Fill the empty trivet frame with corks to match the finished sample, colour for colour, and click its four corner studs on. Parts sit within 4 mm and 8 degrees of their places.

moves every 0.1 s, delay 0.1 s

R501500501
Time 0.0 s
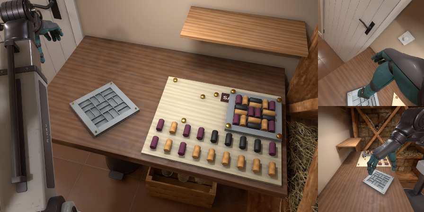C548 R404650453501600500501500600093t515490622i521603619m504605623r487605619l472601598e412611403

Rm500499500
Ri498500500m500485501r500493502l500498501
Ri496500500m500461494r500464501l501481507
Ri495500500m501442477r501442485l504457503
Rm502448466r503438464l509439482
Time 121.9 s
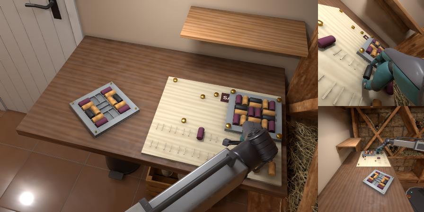C548 R574706393503599512526488596025t515518622i515578623m506536587r491532578l482532570e548659345

Rt500498500i500496500
Rt500498499i501492499m500500499r500499499
Rt500504498i501488499m500498496r500499496l501500497
R499499501t501511497i501488498l501499496
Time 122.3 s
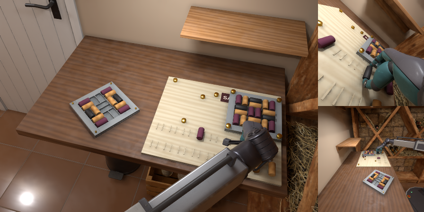C548 R574705393503599512526488596023t515517622i515574623m506536587r491532578l482532570e548659345

R499490501i501491499m500498496r500499496l502499496
R497479501t501515497i501489498m500498496r500499496l501499496
R487473506499496500500m500498496r500499496l501500496
R475473512499492499500m501499496r500499496l501499496
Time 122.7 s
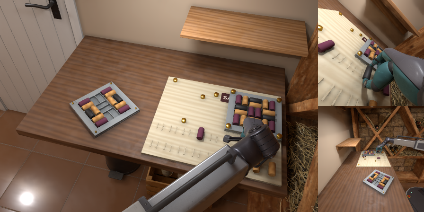C548 R573701393503599512526488596020t515518622i515572623m506534582r492530574l483531565e548656345

R463482517498491499500t501512498m501499496r500499496l501500496
R454491520498491500500m500499496r500499496l501500496
R450497522499490500500m500499496r500499496
R449499523499490500500t501513498m500499496r500499496l500500498
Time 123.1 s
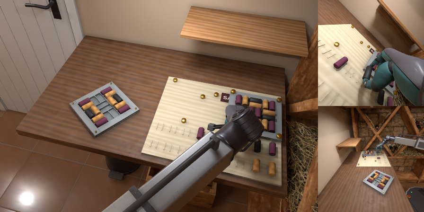C548 R556693400503599510512490599019t515518622i515572623m507532577r492529569l484531559e538648351

R450500523499491501500m500499496r500500496l500500498
R450500523499491501500
R450500523499490500500m500500497r500500497
R450500522499490500500
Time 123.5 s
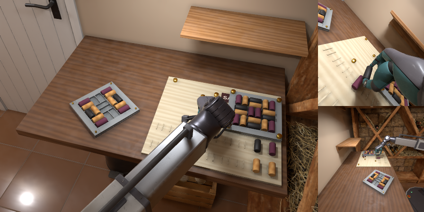C548 R535693410502600508498492600019t515518622i515572623m507531573r492529566l484531556e523647359

R450500522499490500500
R451500522499491500500m500501498r500501497
R451500522499491501500
R450500522499490501500
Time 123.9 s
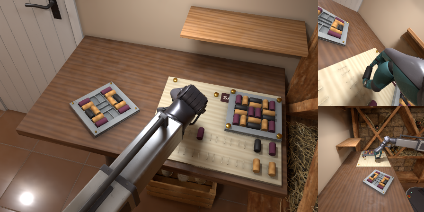C548 R514693419501600507484493599019t515518622i515572623m507532570r492529564l484531556e508647368

R450500522499490500500
R450500522498490500500
R451500522498491500500
R451501522499491501500
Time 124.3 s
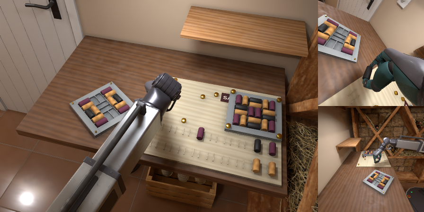C548 R492693428501600504470496595019t515518622i515572623m507532569r492529564l483531556e493646378

R450501522499491501500
R450500522499490500500
R450500522499490500500
R451500522499491501500
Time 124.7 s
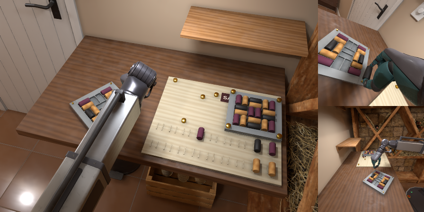C548 R471693437501600502457498590019t515518622i515572623m507532569r492529564l483531556e478646388

R451501522499491501500
R452503521499491500500
R457506519499490500500
R463508516499491501500
